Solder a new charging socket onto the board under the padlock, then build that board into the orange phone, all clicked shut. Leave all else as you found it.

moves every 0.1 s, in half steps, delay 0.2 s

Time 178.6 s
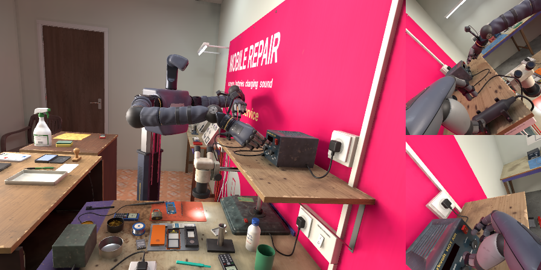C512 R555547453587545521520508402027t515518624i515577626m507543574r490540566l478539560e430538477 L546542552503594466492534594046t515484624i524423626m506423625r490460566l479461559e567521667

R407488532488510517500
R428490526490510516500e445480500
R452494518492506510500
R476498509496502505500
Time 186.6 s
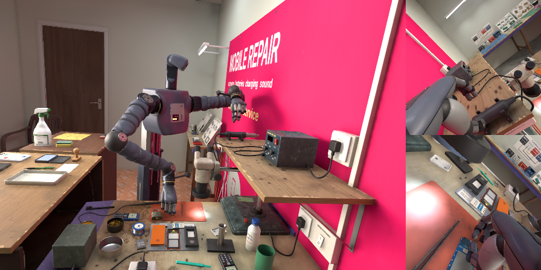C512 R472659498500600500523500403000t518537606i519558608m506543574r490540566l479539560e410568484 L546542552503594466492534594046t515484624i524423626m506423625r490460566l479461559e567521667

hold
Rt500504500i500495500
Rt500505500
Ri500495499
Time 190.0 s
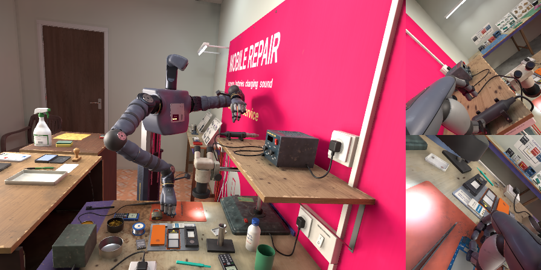C512 R472659494500600500523500403000t518537607i519556608m507544569r490541561l478540556e409567484 L546542552503594466492534594046t515484624i524423626m506423625r490460566l479461559e567521667

Ri499503499
Rm500500503r500500502l500500502
Rt500499500
Rr500500502
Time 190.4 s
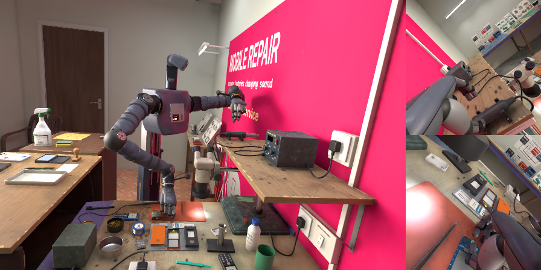C512 R472659494500600500523500403004t518533606i518562608m507543573r490541564l478540558e409567484 L546542552503594466492534594046t515484624i524423626m506423625r490460566l479461559e567521667

Rt500499500m500500501
Rr500499501l501499501
Rr500499501
R500498500500498500500t500495500i499504500
R499486502500496500500t499487500i498513500
R501476504502492501500t497485501i498516500
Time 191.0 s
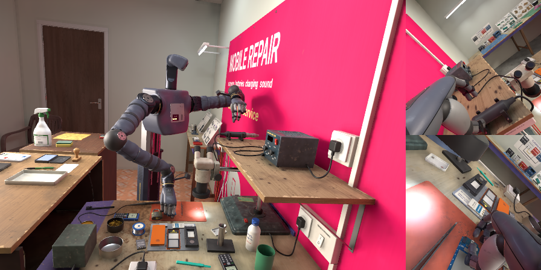C512 R472659494500600500524500403006t518531606i518562608m507544574r490540566l479539560e409566484 L546542552503594466492534594046t515484624i524423626m506423625r490460566l479461559e567521667

R500480513503484499500
R500488519503474499500t499494501
R499494521503468499500i500501500
R500494519503464499500t501499500e482480496
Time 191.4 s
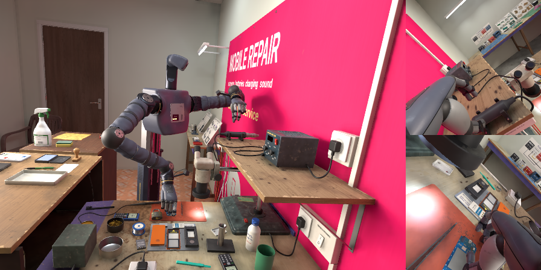C512 R472655496500600501536501407029t515517607i516578608m507544574r490540566l479539560e406563483 L546542552503594466492534594046t515484624i524423626m506423625r490460566l479461559e567521667

R499496515503464499500e482478496
R500494513503464499500e480478497
R498496512503464499500e477480499
R497496509501464498500e479480499
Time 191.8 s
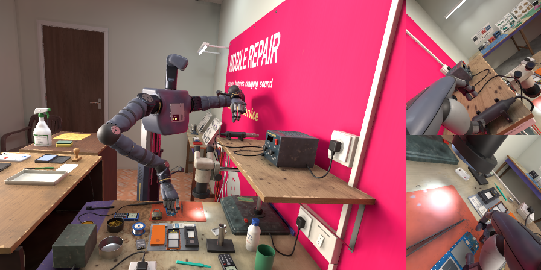C512 R472654500500600503559502419030t516516607i516578608m507544574r490540566l479539560e402559482 L546542552503594466492534594046t515484624i524423626m506423625r490460566l479461559e567521667

R497496508501464498500
R497496508502464501500
R498498506502464501500
R498498506503464499500
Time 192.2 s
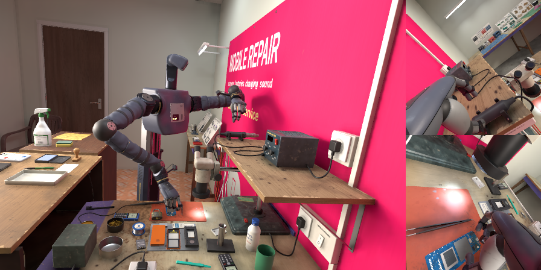C512 R472653502500600504579503439030t516516607i516578608m507544574r490540566l479539560e397555482 L546542552503594466492534594046t515484624i524423626m506423625r490460566l479461559e567521667

R498498506503464499500
R499496504503464499500
R498498506502464501500
R498498506502464501500
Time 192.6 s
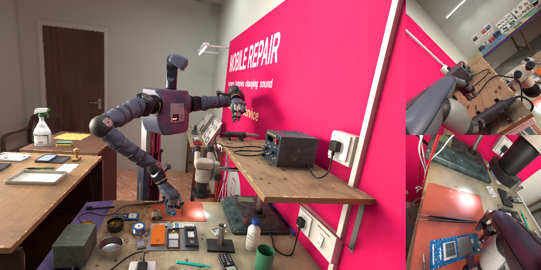C512 R471653503499600505593503463030t516516607i516578608m507544574r490540566l479539560e394552482 L546542552503594466492534594046t515484624i524423626m506423625r490460566l479461559e567521667

R498500506504464499500
R497500508504464499500
R497500508504466499500
R499500510503466497500
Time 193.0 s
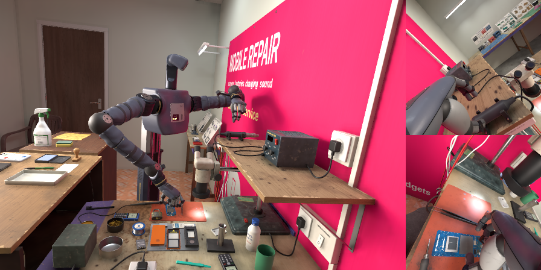C512 R471653505497600506599503489030t516516607i516578608m507544574r490540566l479539560e395548481 L546542552503594466492534594046t515484624i524423626m506423625r490460566l479461559e567521667

R496502511503466497500
R496502513503468497500
R499502508503474499500
R498502506503482499500
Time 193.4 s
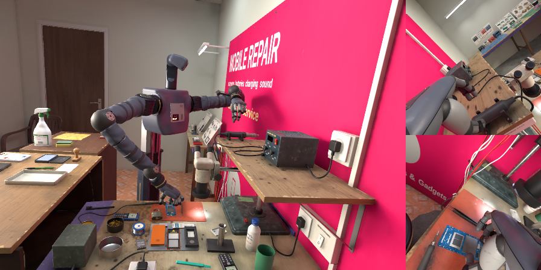C512 R470653507498600508599501515030t516516607i516578608m507544574r490540566l479539560e399545480 L546542552503594466492534594046t515484624i524423626m506423625r490460566l479461559e567521667

hold
R497500501500498500500
R499500502
hold
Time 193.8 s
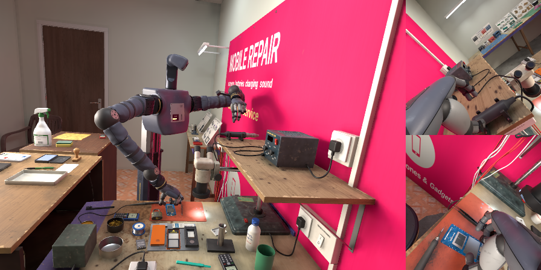C512 R470653508498600509597500523030t516516607i516578608m507544574r490540566l479539560e402543479 L546542552503594466492534594046t515484624i524423626m506423625r490460566l479461559e567521667

R500502500
R500514500
R501528503500502500500
R501530503
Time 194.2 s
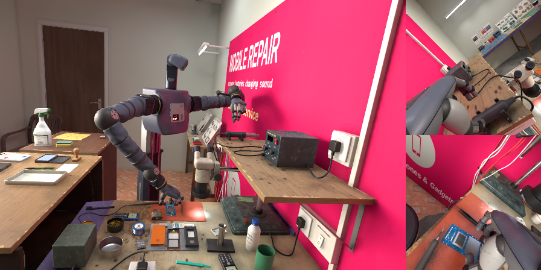C512 R470654508498600509597500523030t516516607i516578608m507544574r490540566l479539560e402545479 L546542552503594466492534594046t515484624i524423626m506423625r490460566l479461559e567521667

R500524500
R500514500
hold
Rt500502500i500496500
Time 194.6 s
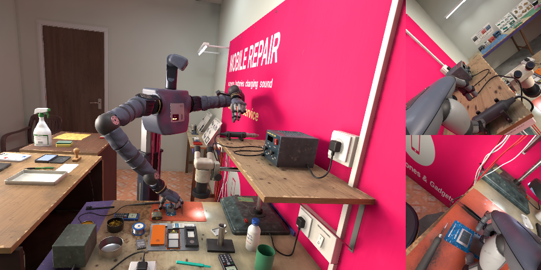C512 R470659508498600509598500522030t516516607i516578608m507544574r490540566l479539560e402549480 L546542552503594466492534594046t515484624i524423626m506423625r490460566l479461559e567520667

Rt501504499i501495500
Ri501495500
Rt501506500i501495500
Rt500502500i500498500
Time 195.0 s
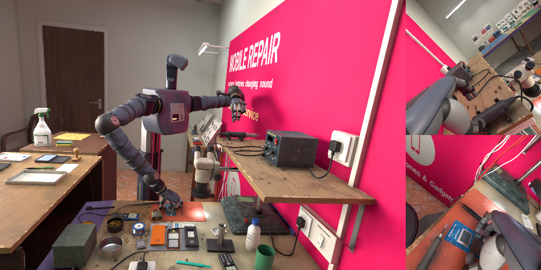C512 R470659508498600509598500522026t516518606i517574608m507544574r490540566l479539560e402550480 L546542552503594466492534594046t515484624i524423626m506423625r490460566l479461559e567521667

Rt500506499i500495498m500500498r500501498l500500498
Rt500509498i501491497m500500497r500500497
Rm500500497l501500497
Rt501510498m500500497r500500497
Rm500500497r500500497l501501497
Rm500500497
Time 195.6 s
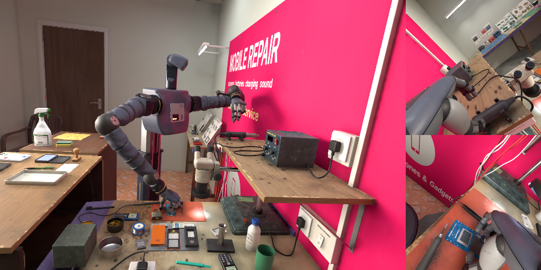C512 R470659508498600509598500522026t516518607i516575608m507544571r491540563l479539557e402550480 L546542552503594466492534594046t515484624i524423626m506423625r490460566l479461559e567521667

Rm500500497r500500497l500500498
Rm500500497l500500498
R501500498m500500497r499500497l500500498
R501486496500504500500
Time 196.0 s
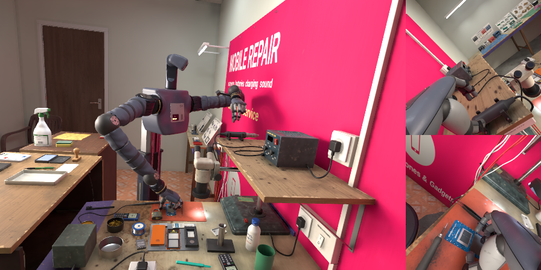C512 R470659508498600509598500522026t516518607i516575608m507544567r491540559l479539554e402550480 L546542552503594466492534594046t515484624i524423626m506423625r490460566l479461559e567521667

R503472491501510498500m500500497r499501498l500501498
R506466481501520498500
R512470470500528500500
R512474466500534500500t500510497m500501499r500502499l500501499e482492504
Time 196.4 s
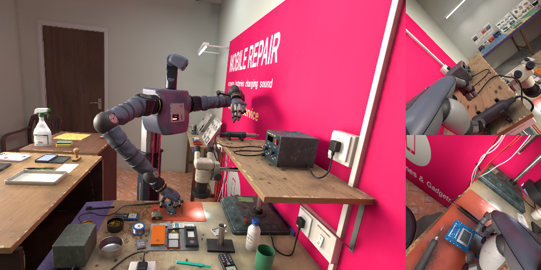C512 R471655506499600509599500514026t517518607i516574608m507544564r490541557l479541552e399547480 L546542552503594466492534594046t515484624i524423626m506423625r490460566l479461559e567521667

R510476463500536500500e477496507
R508480465500536500500e474500508
R506482464500536500500
R503484465500536500500
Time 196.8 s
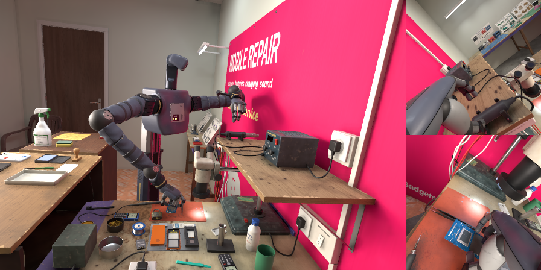C512 R473650498501600509599500488026t517519607i516575608m507545563r490542556l478542551e394546481 L546542552503594466492534594046t515484624i524423626m506423625r490460566l479461559e567521667

R501486465500536500500
R501490465500536500500
R500492464500538500500
R497492465500538500500
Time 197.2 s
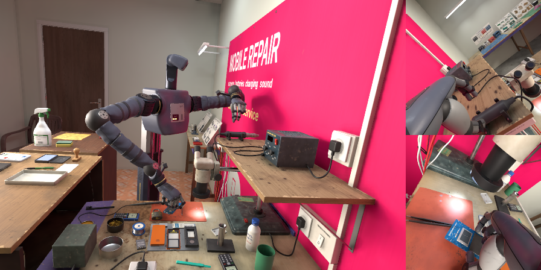C512 R474647490504600509592500461026t517519607i516575608m507545563r490542556l478542551e390546482 L546542552503594466492534594046t515484624i524423626m506423625r490460566l479461559e567521667

R496492467499536502500
R496494467499536502500
R494496466499536502500
R494496466500536500500
